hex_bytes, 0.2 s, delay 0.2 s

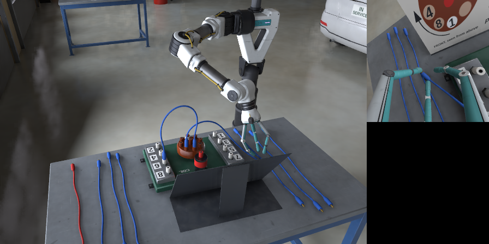R 332 841 1062, 26 91 -33, -74 41 54, 38, tips 0 -25 199, 22 13 199, -22 13 199. Base. Camera 935, 0 54 84, 100 1 0

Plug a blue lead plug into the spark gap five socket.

7D185C7DF9578578CCC8D800800800800800800800800800800800800
